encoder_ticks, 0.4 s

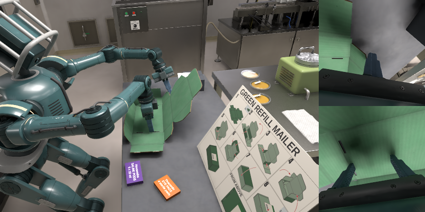R joints 100 14 -98 83 -86 84 -111, 504 -18 16, 11 0 -99, 2 100 0, 90. L joints 90 42 -83 77 94 -71 -55, 615 197 49, 32 -33 -89, 95 6 32, 0. Torso joints 255. Base. Camera 522 -849 648, 2 84 -55, 100 -6 -5
3181,2212,937,2992,1073,3002,789,90,3076,2522,1107,2923,3115,1245,1420,0,255,0,0,2048

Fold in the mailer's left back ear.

3161,2212,923,2995,1061,2982,787,90,3095,2600,1094,3125,3096,1244,1554,0,256,0,0,2048
